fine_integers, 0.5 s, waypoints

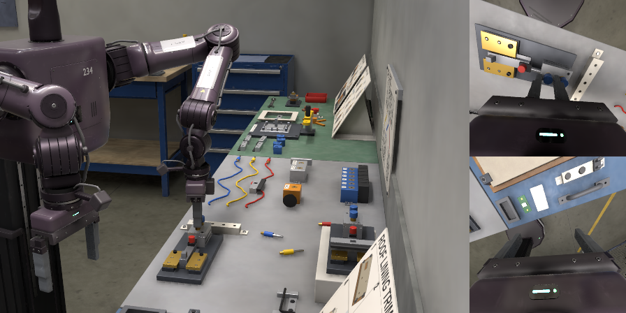R 385 -343 211, 0 0 -100, 0 -100 0, 110. L 351 165 85, 0 0 -100, -43 91 0, 23. Base. Camera 1018 -997 694, -41 86 -31, 90 43 -1
38461,-34266,21057,-31397,-1,35,11000,35133,16466,8498,6837,-30644,-56,2337,0,0,0

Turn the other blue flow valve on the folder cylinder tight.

38399,-34227,21084,-31409,0,26,11000,35097,16515,9328,15983,-27007,-64,2338,-7,8,7
